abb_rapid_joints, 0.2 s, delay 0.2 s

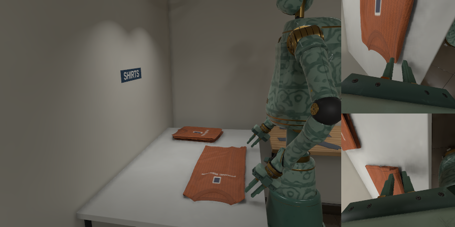R joints -11 52 -62 92 -36 -45 33, 218 -326 43, 64 0 -77, -77 -1 -64, 23. L joints -12 49 -61 92 -36 -45 31, 218 306 42, 64 -1 -77, -77 0 -64, 22. Torso joints 569. Base. Camera 227 1394 623, 28 -94 -21, -96 -28 -5
T_ROB_R: MoveAbsJ [-10.8,51.5,-62.2,92.1,-36.0,-44.8,32.9], vmax, fine, tool0;
T_ROB_R: g_MoveTo 22.5;
T_ROB_L: MoveAbsJ [-11.7,49.1,-60.9,92.5,-35.7,-45.3,30.6], vmax, fine, tool0;
T_ROB_L: g_MoveTo 22.1;
Set_torso [569.0];
Set_base [0.0,0.0,0.0];

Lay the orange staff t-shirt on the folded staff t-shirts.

T_ROB_R: MoveAbsJ [-10.1,59.8,-63.2,106.1,-16.3,-50.1,21.3], vmax, fine, tool0;
T_ROB_R: g_MoveTo 44.5;
T_ROB_L: MoveAbsJ [-11.0,57.4,-61.9,106.7,-15.3,-50.8,19.2], vmax, fine, tool0;
T_ROB_L: g_MoveTo 44.1;
Set_base [-0.1,-0.2,0.0];
